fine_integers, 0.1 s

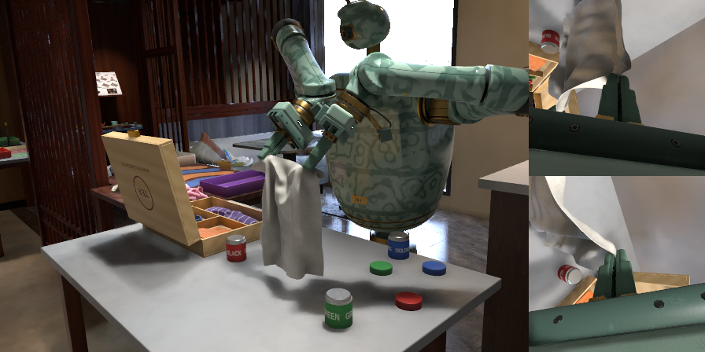R 560 67 275, 77 -8 -63, 62 -9 78, 2. L 566 216 274, 50 -35 -79, 78 57 25, 2. Base. Camera 1170 835 437, -61 -77 -21, -78 63 -5
56004,6674,27491,17884,15656,7714,163,56633,21618,27385,12166,21625,-818,171,0,0,0

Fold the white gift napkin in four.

56002,6675,27493,17873,15661,7711,0,56634,21620,27388,12158,21624,-811,0,-7,0,0
